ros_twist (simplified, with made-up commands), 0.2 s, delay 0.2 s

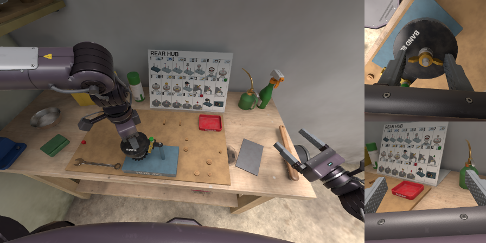R 414 -334 214, 86 51 0, 51 -86 0, 110. L 390 199 191, 0 0 -100, 83 56 0, 53. Base. Camera 130 4 623, 63 5 -78, 8 -100 0

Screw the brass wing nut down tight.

right_twist: {linear: {x: 0.000, y: 0.000, z: 0.000}, angular: {x: 0.00, y: 0.00, z: 0.00}}
right_gripper: {position: 0.110}
left_twist: {linear: {x: 0.001, y: 0.001, z: 0.002}, angular: {x: 0.01, y: 0.01, z: 1.81}}
left_gripper: {position: 0.053}
cmd_vel: {linear: {x: 0.000, y: 0.000}, angular: {z: 0.00}}
